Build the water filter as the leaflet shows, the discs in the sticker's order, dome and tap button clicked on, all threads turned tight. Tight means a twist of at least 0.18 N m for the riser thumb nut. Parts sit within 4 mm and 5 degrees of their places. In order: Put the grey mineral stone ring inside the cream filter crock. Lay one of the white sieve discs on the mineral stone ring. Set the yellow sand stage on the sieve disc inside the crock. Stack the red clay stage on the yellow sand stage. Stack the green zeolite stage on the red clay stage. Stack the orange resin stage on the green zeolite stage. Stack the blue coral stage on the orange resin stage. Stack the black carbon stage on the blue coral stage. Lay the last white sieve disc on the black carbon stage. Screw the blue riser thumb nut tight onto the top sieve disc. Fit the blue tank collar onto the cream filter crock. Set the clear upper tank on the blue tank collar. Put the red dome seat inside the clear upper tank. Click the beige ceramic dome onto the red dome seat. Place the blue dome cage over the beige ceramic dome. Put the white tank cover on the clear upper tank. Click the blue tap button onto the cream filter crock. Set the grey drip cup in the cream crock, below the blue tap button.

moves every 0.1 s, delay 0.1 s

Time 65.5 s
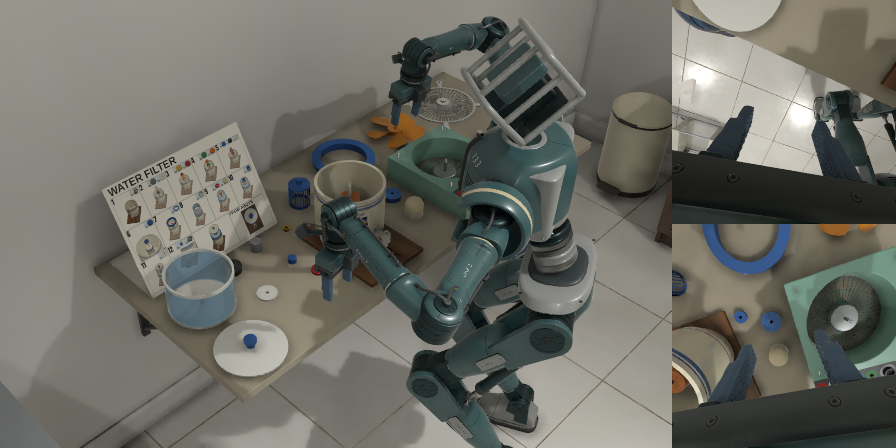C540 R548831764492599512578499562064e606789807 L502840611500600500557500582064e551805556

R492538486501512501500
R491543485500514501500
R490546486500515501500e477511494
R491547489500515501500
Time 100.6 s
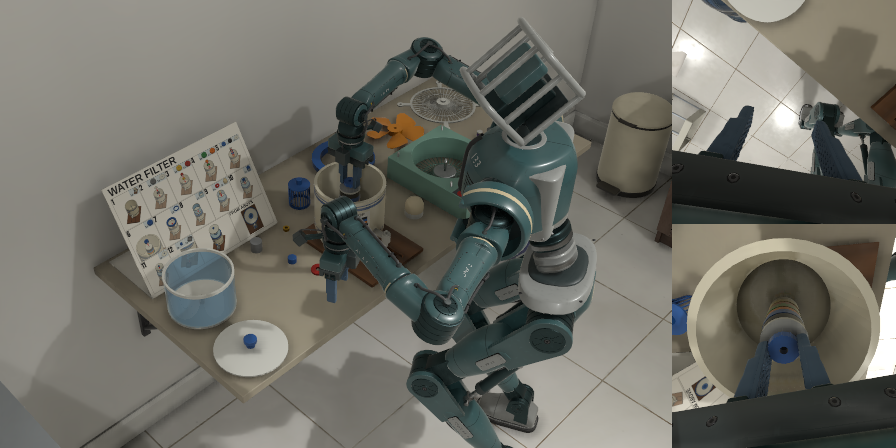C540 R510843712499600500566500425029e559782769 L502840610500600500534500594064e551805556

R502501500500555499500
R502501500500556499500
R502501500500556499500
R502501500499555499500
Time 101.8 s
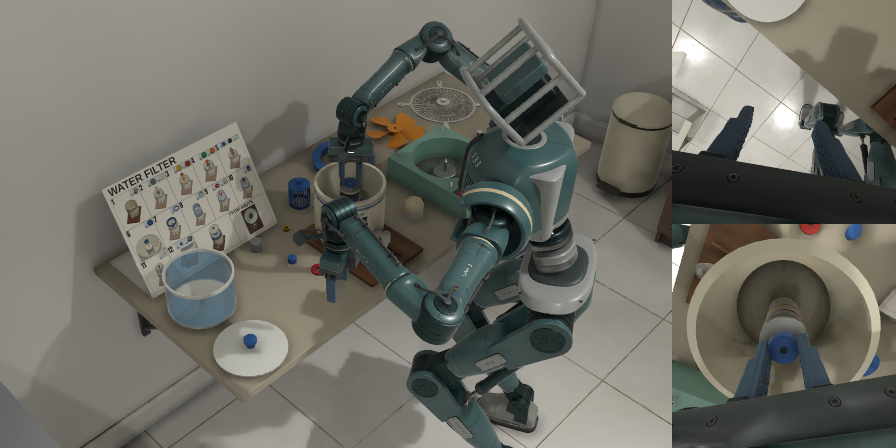C540 R510843712499600500402499521029e563767761 L503840610500600500534500594064e551805556

R501501499500511499500
hold
hold
R501501499499500499513
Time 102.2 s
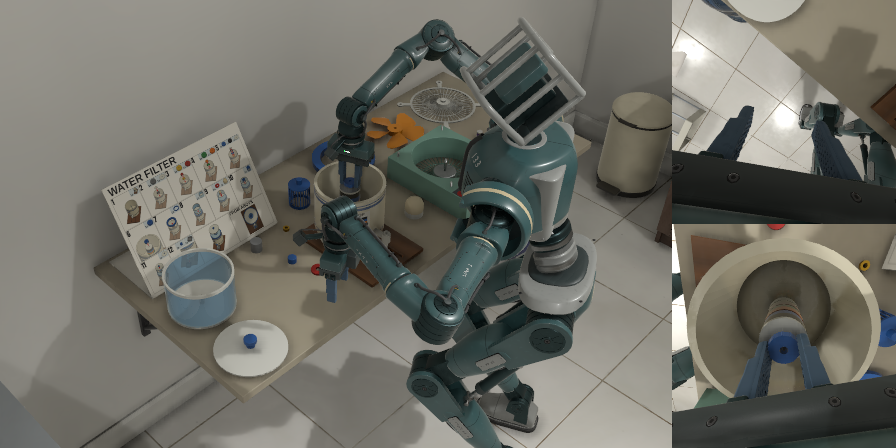C540 R510843712499600500408499540029e563766761 L502840610500600500534500594064e551805556

hold
hold
R500500500500499500500
R500500500500487500500
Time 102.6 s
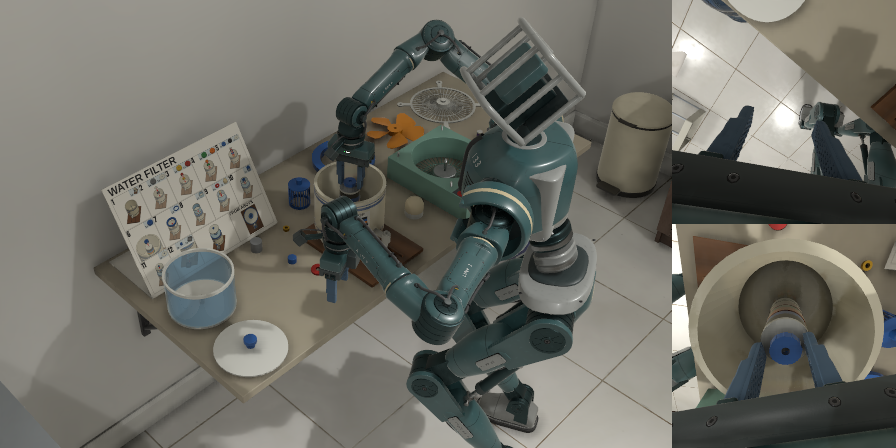C540 R511844712500600500408500540042e563767761 L502840610500600500534500594064e551805556

R500499500500466500500
R499500500500451500500
R499500501500447501500
R500500501500447501500
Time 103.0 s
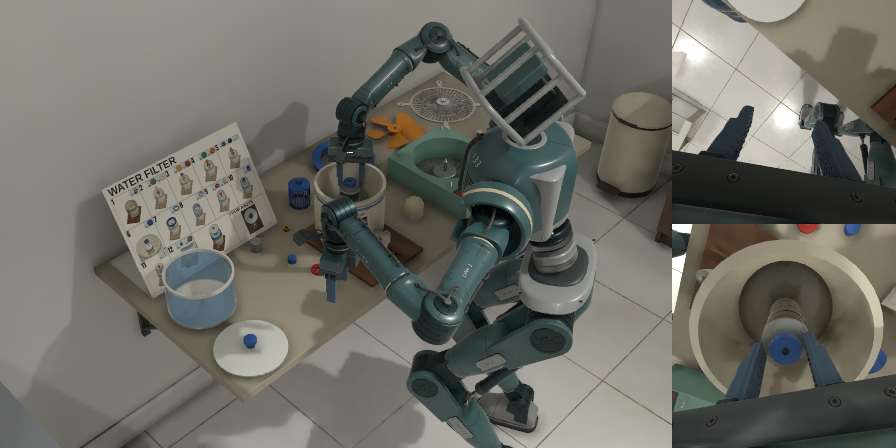C540 R511843712500600500400500497042e562770763 L502840610500600500534500594064e551805556

R500500500500446500500e498509506
R500500500500446500500
R500500500500446500500
R500500500500446500500
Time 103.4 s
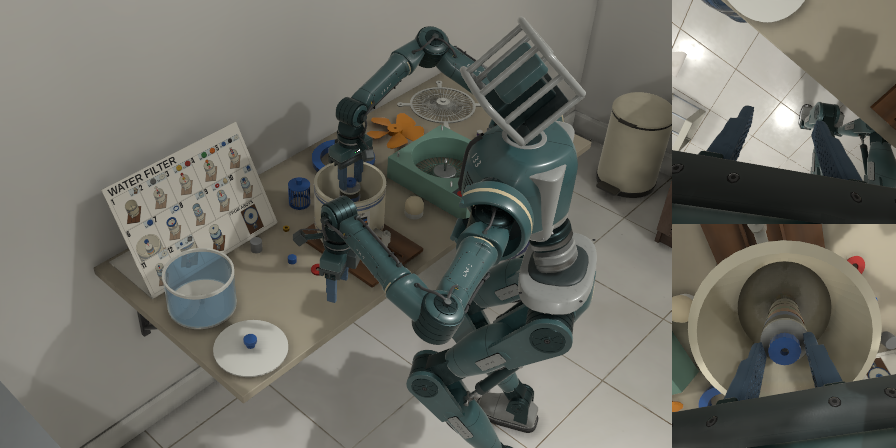C540 R511843712500600500433500426042e561775766 L502840610500600500534500594064e551805556

R500500500500446501500
R500500500499446501500
R500500500500446500500
R500500500500446500500
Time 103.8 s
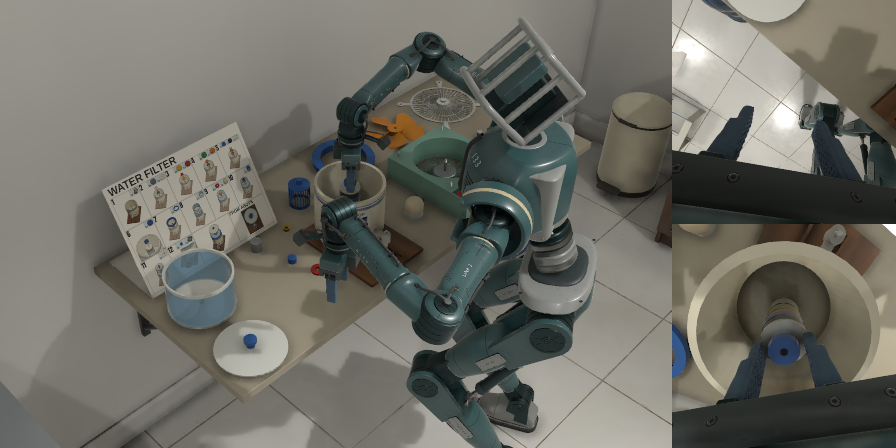C540 R511843712500600500518500402042e559781769 L502840610500600500534500594064e551805556

R500500500500446500500e499506502
R500500500500446500500
R500500500500446500500
R500500500500446500500
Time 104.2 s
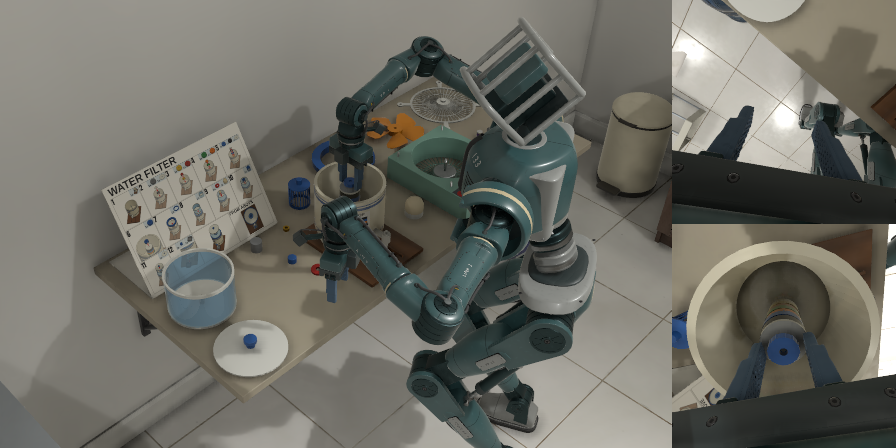C540 R511843712500600500584500446042e559785769 L503840610500600500534500594064e551805556

R500500500500446500500
R500500500499446501500
R500501500499447500500
R500500500500446500500e499504500
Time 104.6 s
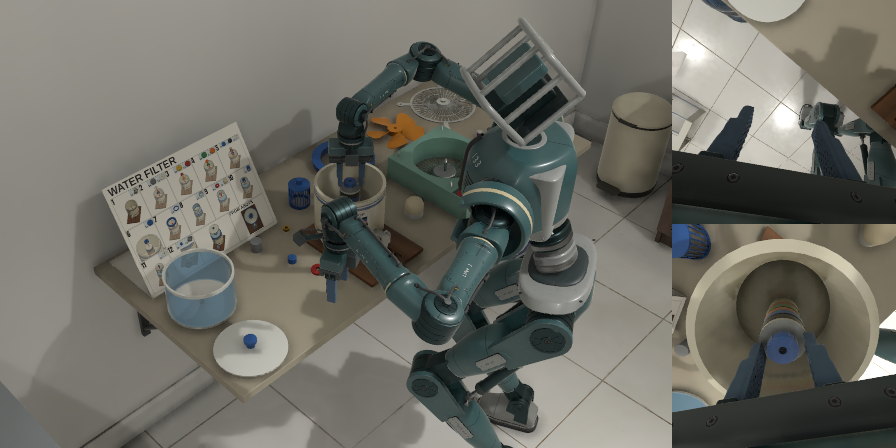C540 R511843712500600500599500514042e558788770 L502840610500600500534500594064e551805556

R500500499500446500500
R500500500500446501500
R500500500500446501500
R500500500500446500500
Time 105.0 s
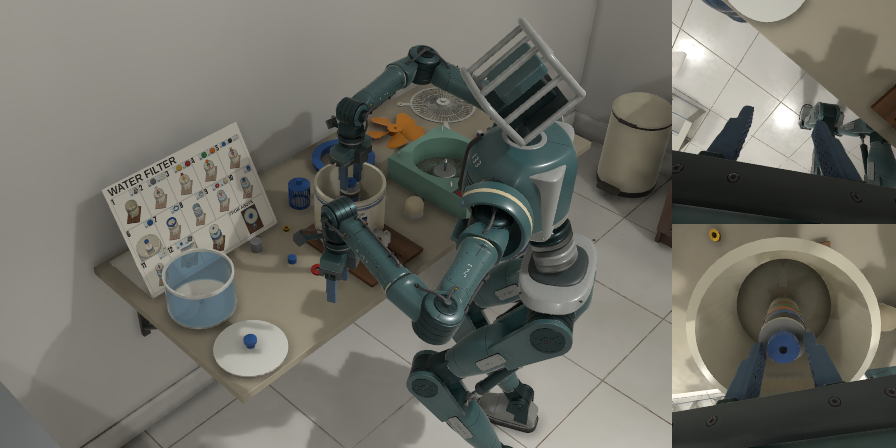C540 R511843712500600500558500581042e558790771 L502840610500600500534500594064e551805556

R500500500500446500500
R500500500500446500500
R500500500500446500500e499502499
R500500500500458501500
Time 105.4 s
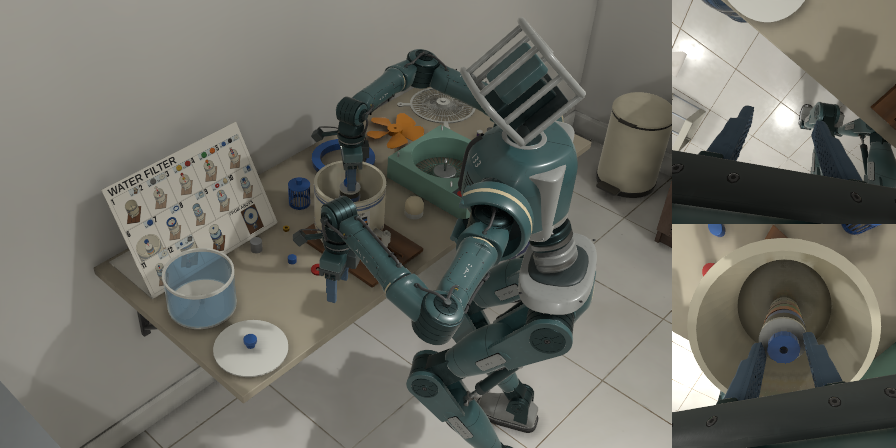C540 R511844712500600500471500596042e557793771 L502840610500600500534500594064e551805556

R500500500500480501500
hold
hold
R500500500500500500494
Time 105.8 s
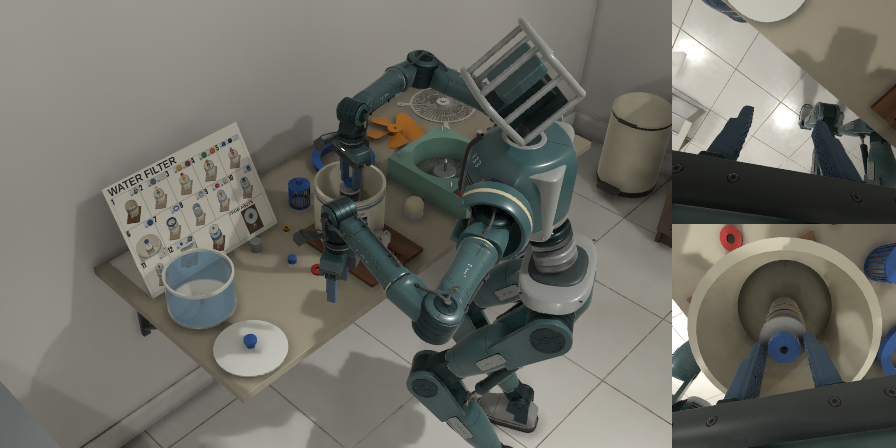C540 R511844712500600500446500584042e557794771 L502840610500600500534500594064e551805556

hold
R500500500500500500494
R500500500500501500494
R500500500500500500494
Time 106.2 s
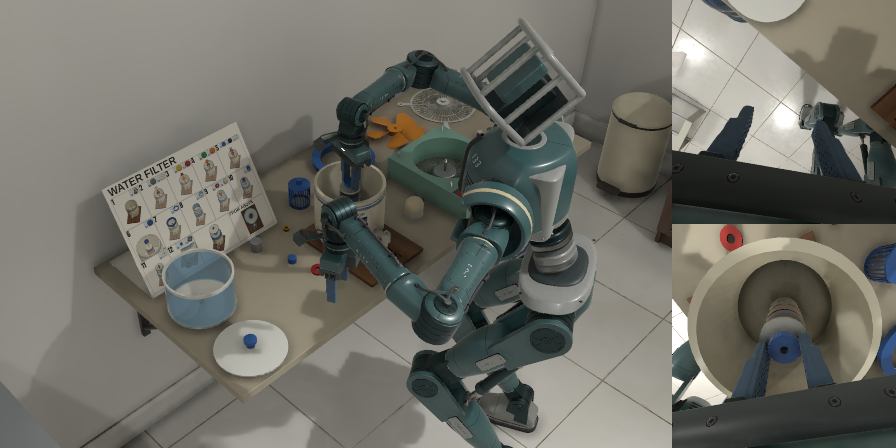C540 R511844712500600500446500584031e557794771 L502840610500600500534500594064e551805556

hold
hold
R500500499500500500494
R500500499500513500500
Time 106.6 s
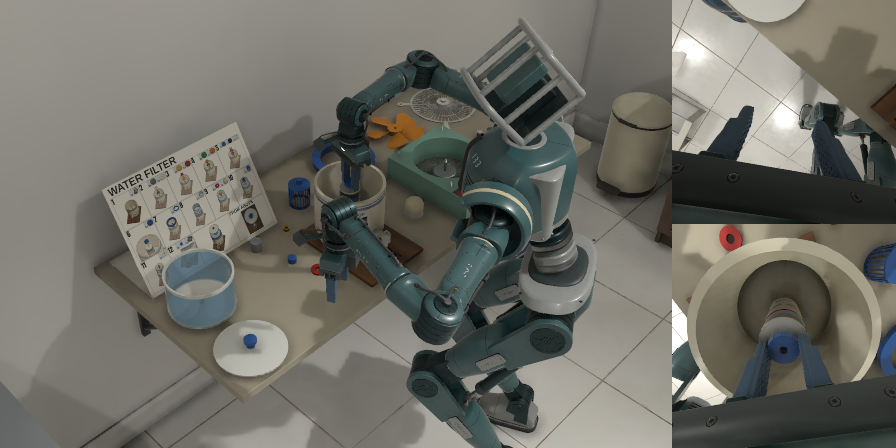C540 R511844712500600500446500584030e557794771 L502840610500600500534500594064e551805556

R500500499500535499500
R500500499500550499500
R500500500500555500500
R500500500500555500500
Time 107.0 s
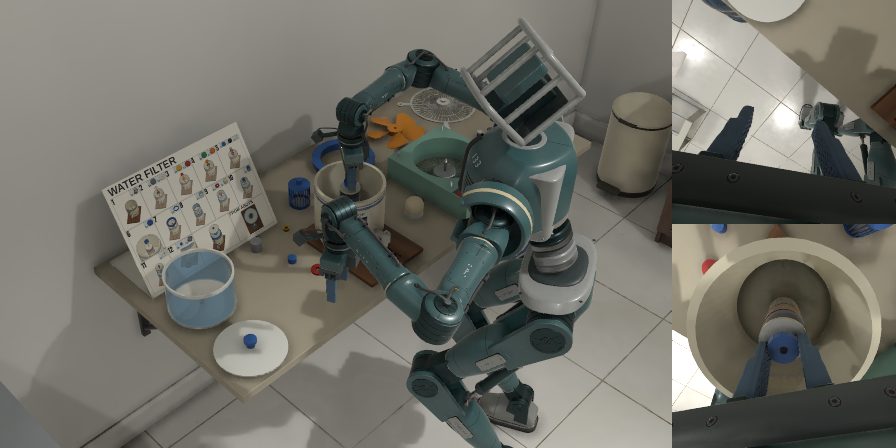C540 R511844712500600500497500600030e557793771 L502840610500600500534500594064e551805556

R500500500500555500500e502492500
R500500500500556500500
R500500500500556500500
R500500500500556499500
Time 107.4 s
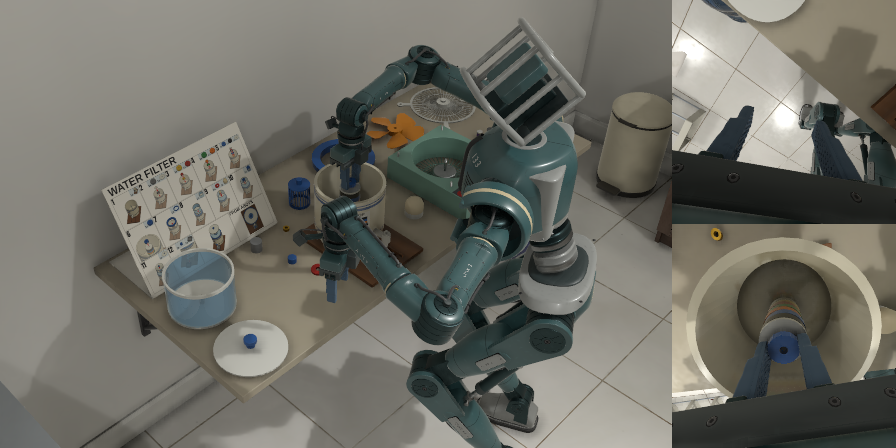C540 R511844712500600500572500569030e558790770 L502840610500600500534500594064e551805556

R500500500500555499500
R500500501500555500500e502491499
R501500501500556500500
R501500501500556499500
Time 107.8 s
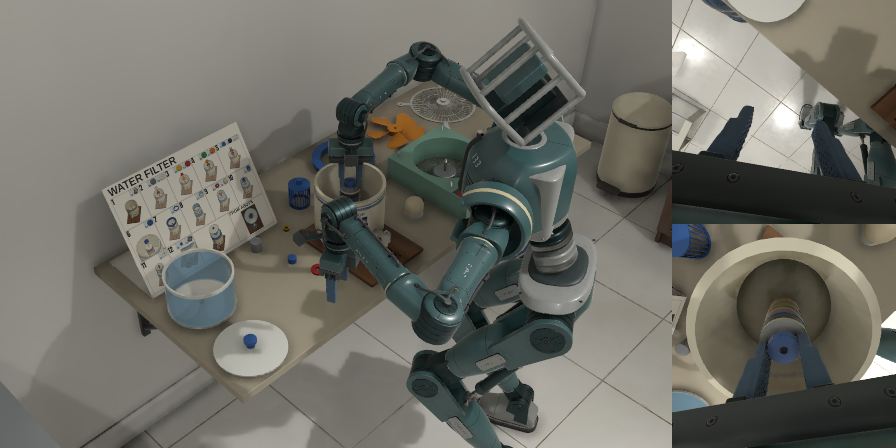C540 R510844712500600500598500482030e558786770 L502840610500600500534500594064e551805556

R501500501500556499500
R501500501501556499500
R501500500501555499500e502488496
R502500500500555499500
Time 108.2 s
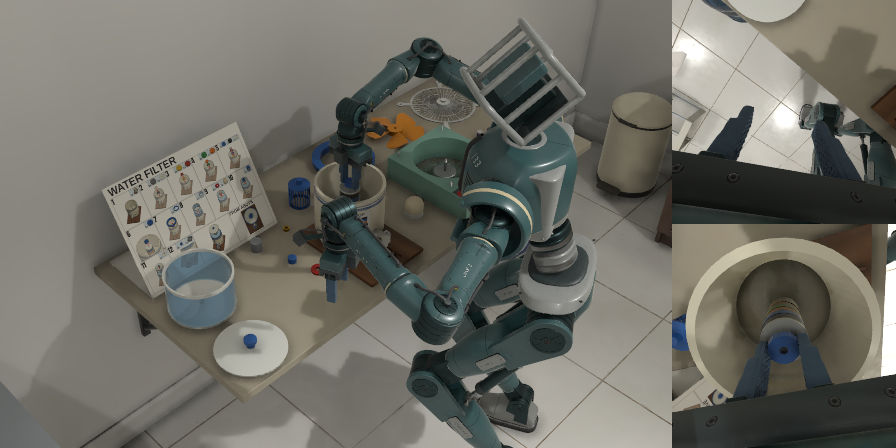C540 R510844712500600500553500415030e559782769 L502840610500600500534500594064e551805556

R502500500500556499500
R501500500500556499500
R500500500500555500504
R500500500500555500500
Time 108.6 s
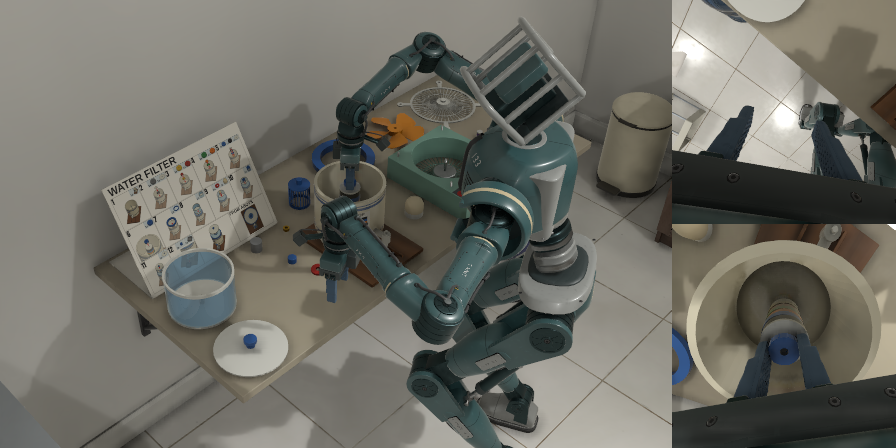C540 R511844712500600500483500402029e560779768 L502840610500600500534500594064e551805556

R500500500500556499500e503487493
R501500500500556499500
R501500500500555499500
R501501500500555499500
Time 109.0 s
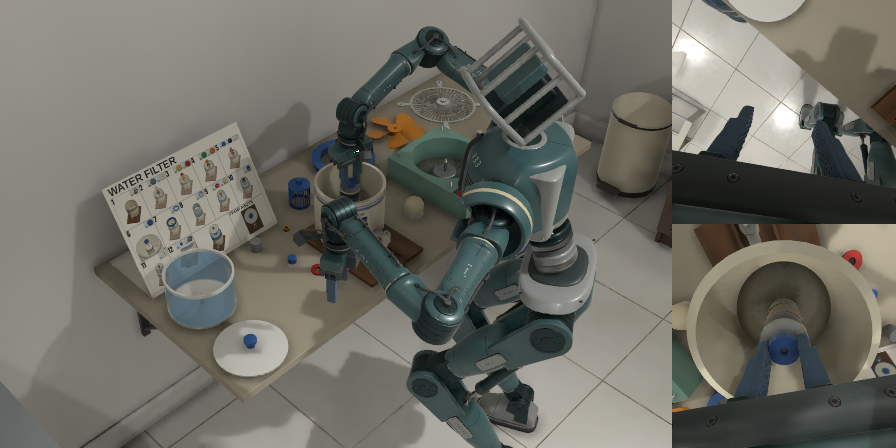C540 R510844712500600500410500456029e561773765 L502840610500600500534500594064e551805556

R501501500500556499500
R501501500500556499500
R501501500500555499500
R501501500500543499500
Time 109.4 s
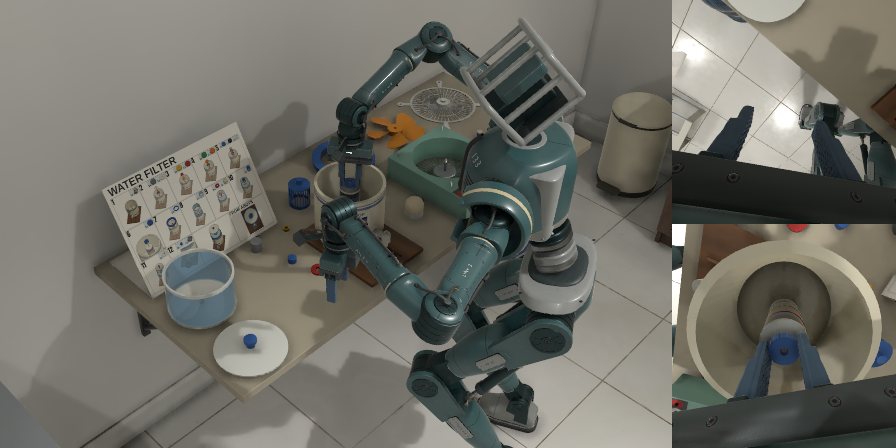C540 R510844712499600500404499527029e562769762 L502840610500600500534500594064e551805556

R502501500500521499500
hold
hold
R502501500500500499513
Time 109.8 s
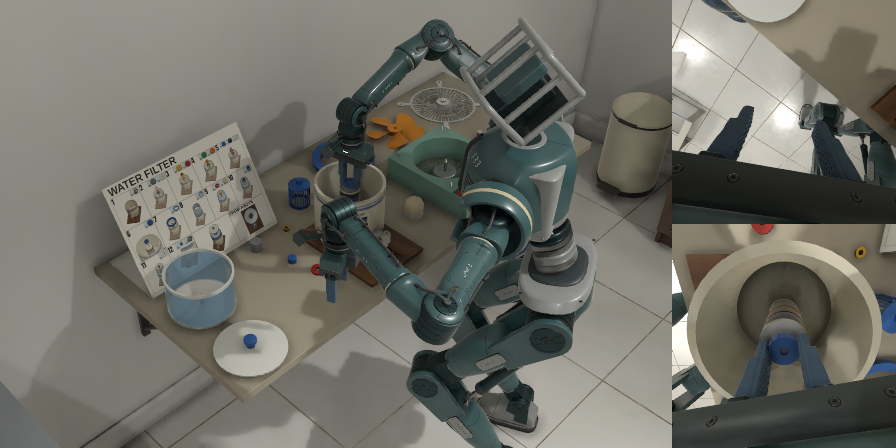C540 R510844712499600500416499554029e563766760 L502840610500600500534500594064e551805556

hold
hold
hold
R499499500500495500500
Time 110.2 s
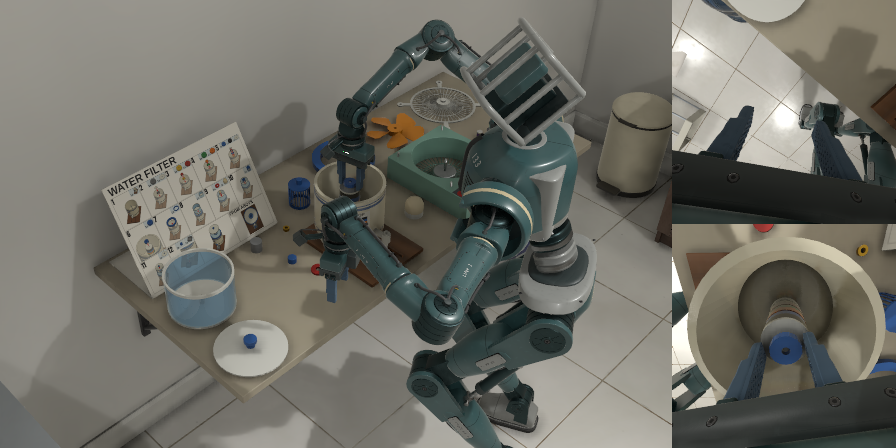C540 R511844712500600500416500554042e563767760 L502840610500600500534500594064e551805556

R499499500500476500500
R500500501500456500500
R500501500500447500500
R500500500500445500500e497510507
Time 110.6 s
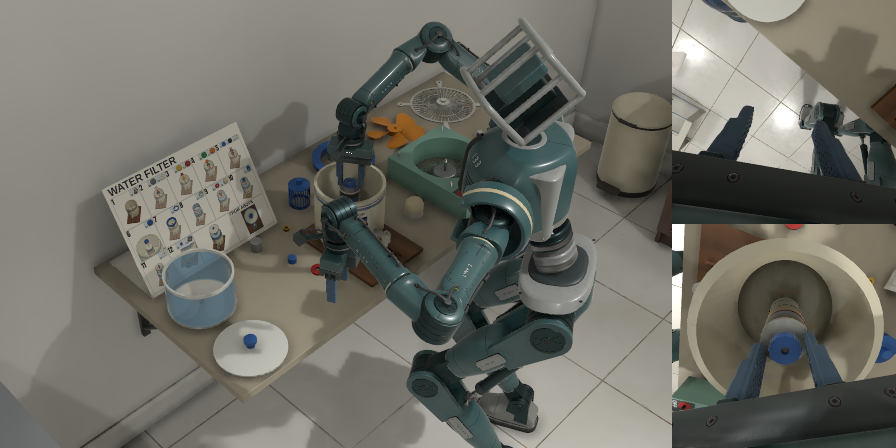C540 R511844712500600500401500512042e562769762 L502840610500600500534500594064e551805556

R500500500499444500500
R500500500499444500500
R500500500500445501500
R500500500500445501500
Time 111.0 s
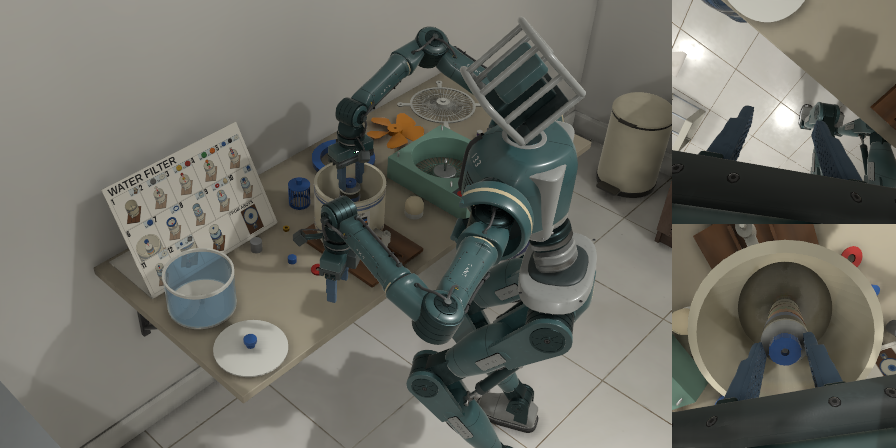C540 R511844712500600500432500427042e561776766 L502840610500600500534500594064e551805556

R500500500500444500500
R500500500500444500500
R500500500500445501500
R500500500500445501500e499507503
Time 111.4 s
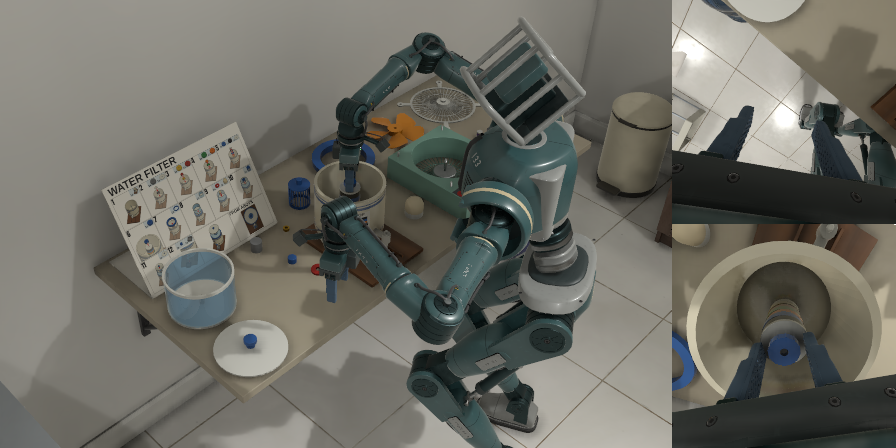C540 R511844712500600500498500400042e560780768 L502840610500600500534500594064e551805556

R500500500500444500500
R500500500500444500500
R500500500499445500500
R500500500500445500500
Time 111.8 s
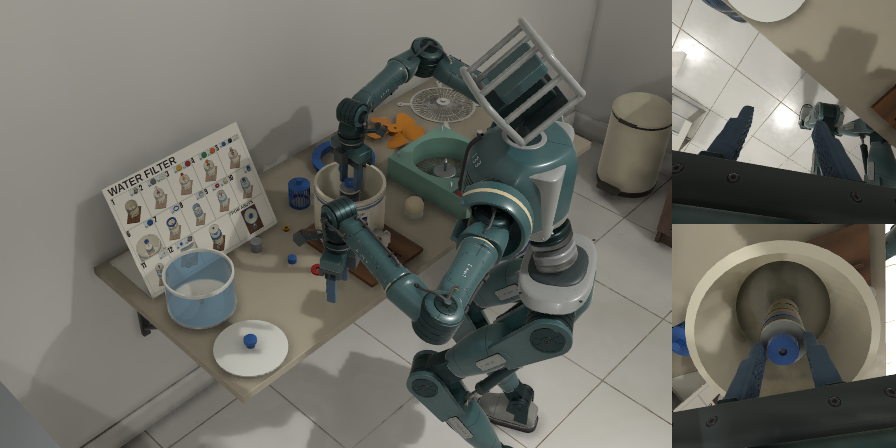C540 R511844712500600500573500432042e559784769 L502840610500600500534500594064e551805556

R500500500500445500500
R500500500500444500500e499505501
R500500500500444500500
R499500500500445501500
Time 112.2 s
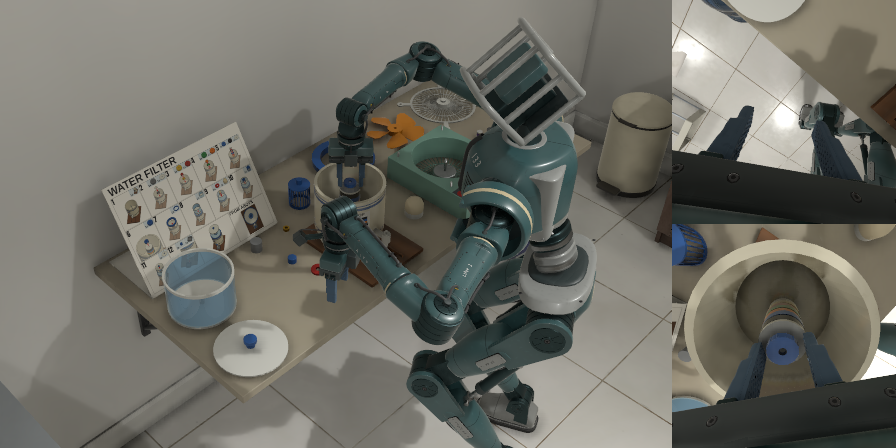C540 R511844712500600500600500508042e558787770 L502840610500600500534500594064e551805556

R500500500500445501500
R500500500500445500500
R500500500500444500500
R500500499500444500500
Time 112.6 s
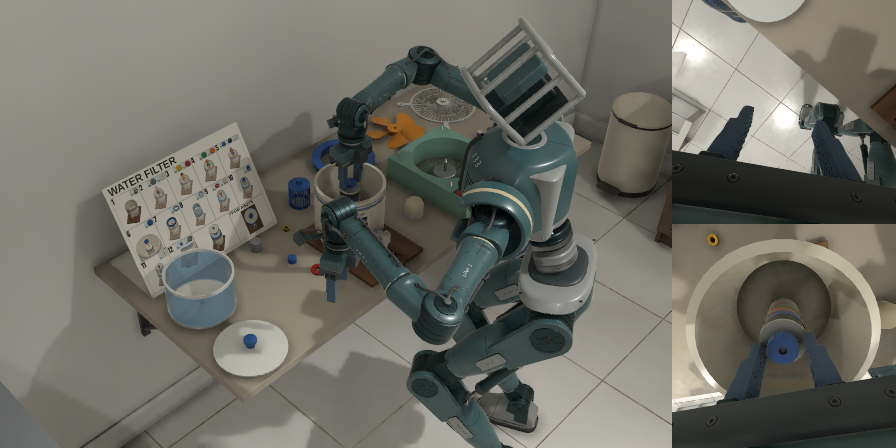C540 R511844712500600500561500579042e557790771 L502840610500600500534500594064e551805556

R500500500500444500500e499502499
R500500500500445500500
R500500500500445500500
R500500500500448500500
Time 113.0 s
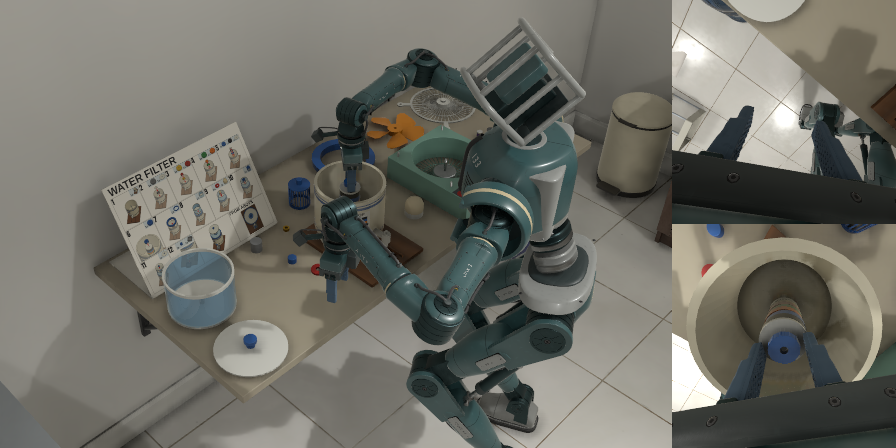C540 R511844712500600500472500596042e557793771 L502840610500600500534500594064e551805556

R500501500500467500500
R500500500
hold
R500500500500500500494
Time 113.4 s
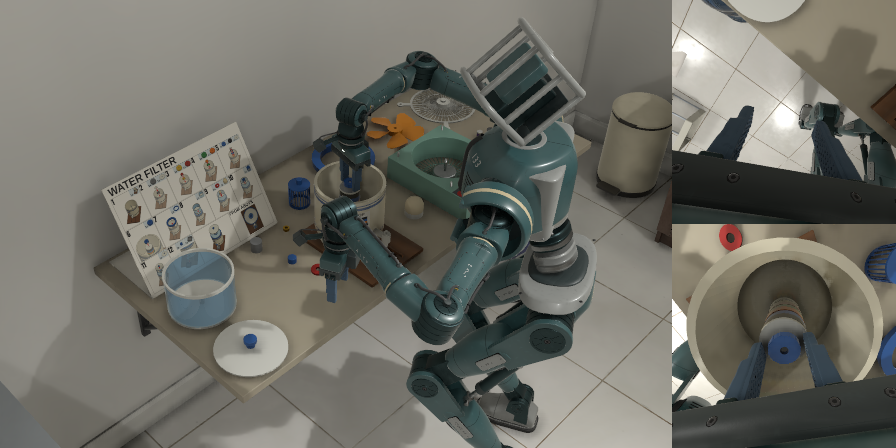C540 R511844712500600500445500584042e557794771 L502840610500600500534500594064e551805556

hold
R500500500500500500494
R500500500500501500494
hold
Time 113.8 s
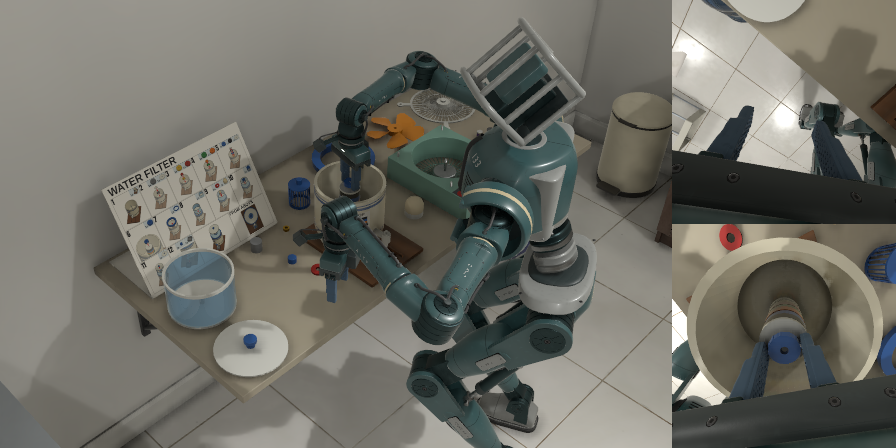C540 R511844712500600500445500584032e557794771 L502840610500600500534500594064e551805556

R500500500500500500494
hold
R500500500500500500494
R500500500500504500500
R500500500500523500500
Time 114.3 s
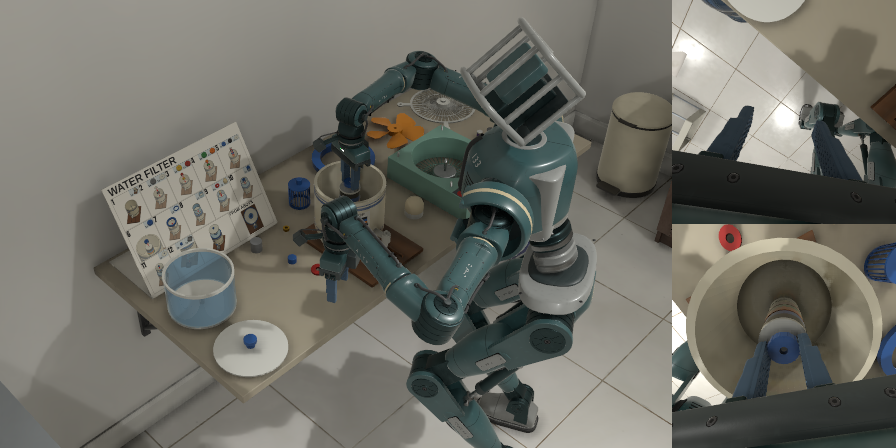C540 R511844712500600500446500584031e557794771 L502840610500600500534500594064e551805556

R500500500500544500500
R500500500500554500500
R500500500500555500500e501492499
R500500500500555500500
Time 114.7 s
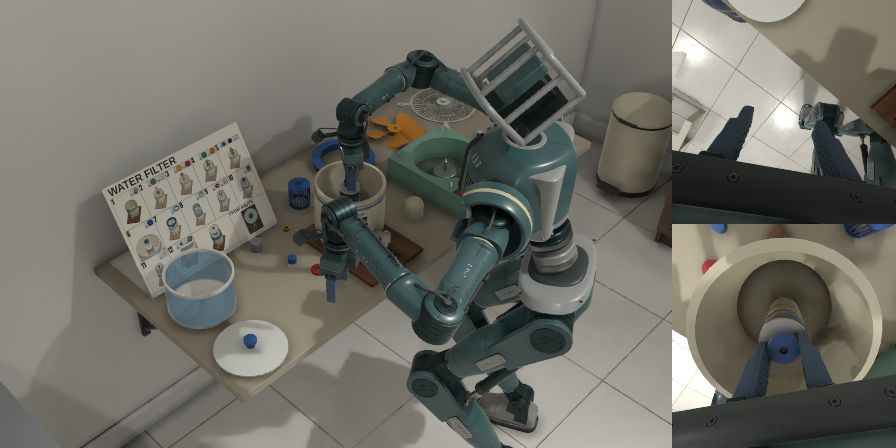C540 R511844712500600500497500600031e557793771 L502840610500600500534500594064e551805556

R500500500500556500500
R500500500500556499500
R500500500500555499500
R500500500500555500500
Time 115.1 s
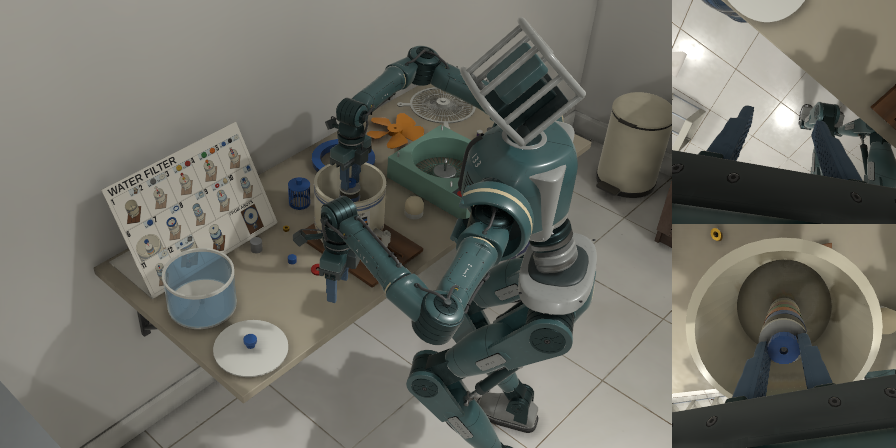C540 R511844712500600500572500569031e557790771 L502840610500600500534500594064e551805556

R501500500500556500500e502490499
R501500500500556499500
R501500500500555499500
R501500500500555499500
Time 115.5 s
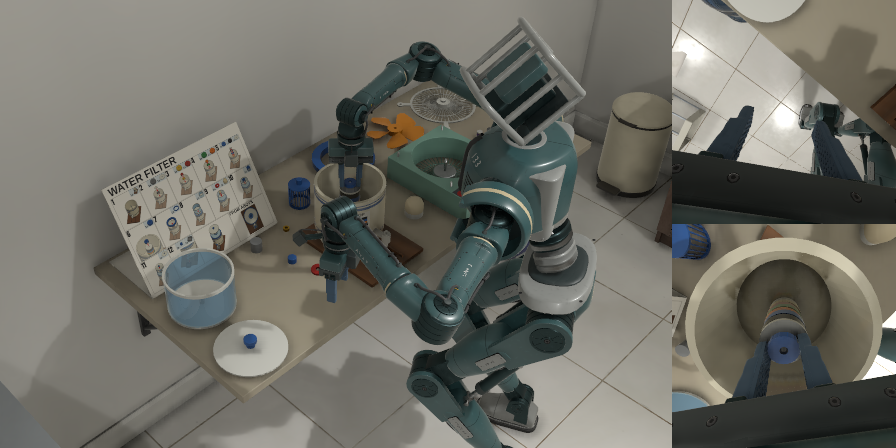C540 R510844712499600500598500482031e558786770 L502840610500600500534500594064e551805556

R501500500500556499500
R501500500500556499500
R501500500500555499500e502489496
R502500500500555499500
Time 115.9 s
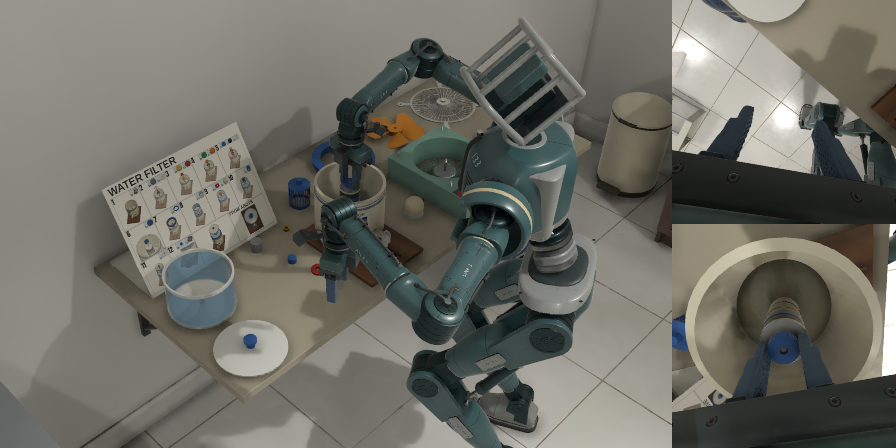C540 R510844712499600500561501421031e559784769 L502840610500600500534500594064e551805556

R502500500499555499500
R502500500499556499500
R502500500499556499500
R502500500500555499500e503488495
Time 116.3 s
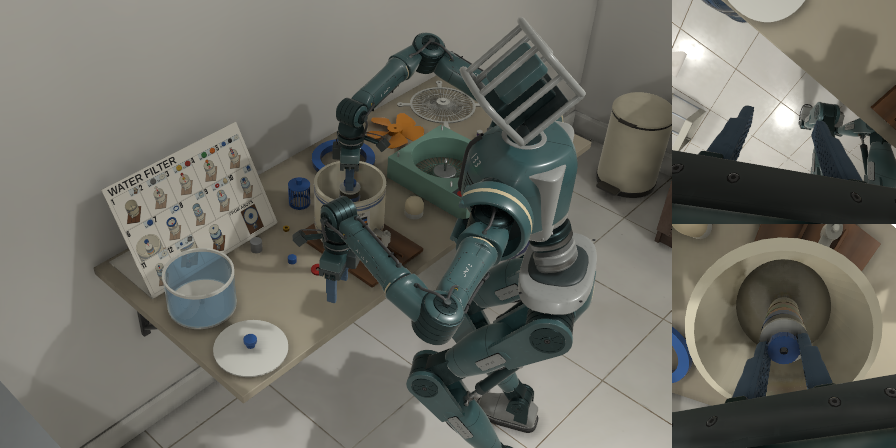C540 R510844712499600500483500401031e560779768 L502840610500600500534500594064e551805556

R502501499500555499500
R502501499500556499500
R502501499500556499500
R502501499499555499500
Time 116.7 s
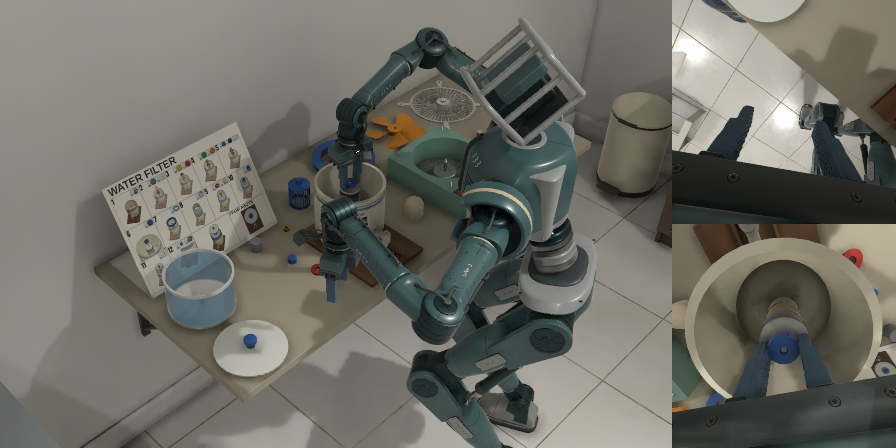C540 R510844712499600500410500456031e561773765 L502840610500600500534500594064e551805556

R501501499499555499500
R501501499500555499500e504485489
R501501499500552499500
R501501499500532499500
